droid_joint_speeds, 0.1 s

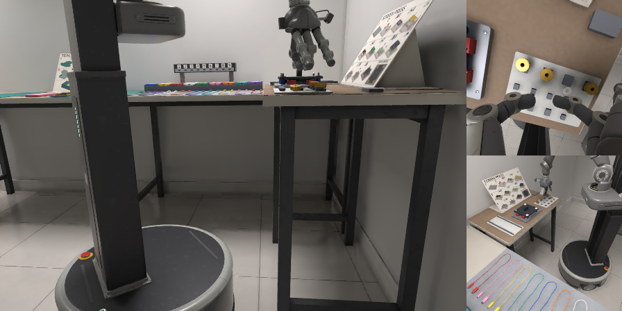R joints 26 31 -12 121 10 28 55, 447 -281 915, 9 -5 -100, -40 -92 1, 29, tips 0 -27 158, 30 124 157, 0 25 160, -30 124 158. Torso joints 815. Base. Camera -254 -997 909, 51 82 -26, 85 -53 -2

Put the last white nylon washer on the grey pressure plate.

[0.16, 0.14, -0.25, -0.07, 0.36, -0.07, 0.45, 0.81, 0.000, 0.000, 0.000, 0.000, 0.000, 0.000, 0.000, 0.000, 0.000, 0.000, 0.000, 0.000, 0.000, 0.000, 0.000, 0.00]
